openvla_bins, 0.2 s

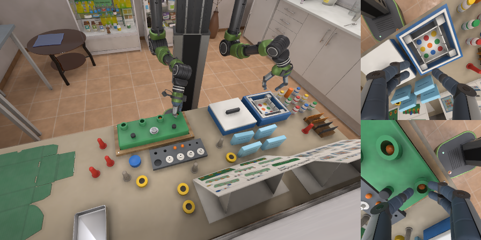R -20 -44 953, -4 63 78, 26 -74 62, 29, tips 0 -23 145, 12 22 146, -12 22 147. L 508 -183 941, -4 63 78, 96 24 -15, 44, tips 0 31 145, 12 -30 147, -12 -30 147. Base. Camera 814, 4 -63 -78

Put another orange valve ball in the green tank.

128 131 109 128 128 128 58 128 128 128 128 128 128 128 128 128 128 128 128 128 128 128 90 128 128 128 128 128 128 128 128 128 128 128 128
